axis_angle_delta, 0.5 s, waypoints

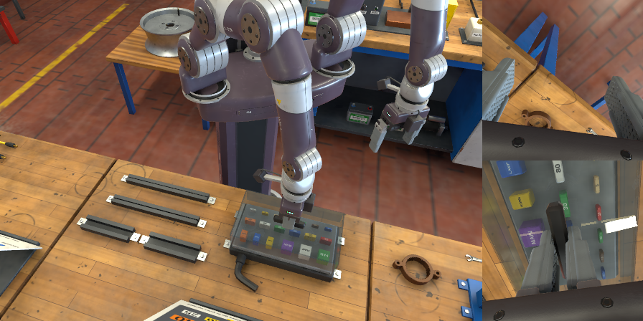R 414 -69 119, 0 0 -100, -83 56 0, 14. L 318 253 216, 0 0 -100, 0 100 0, 94. Base. Camera 816 -320 855, -64 20 -74, 29 96 0

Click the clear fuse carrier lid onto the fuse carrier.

right position: -0.1 0.0 -0.7; gripper: 0.0
left position: 0.0 0.0 0.0; rotation: 0.42 -0.91 0.03 0.1
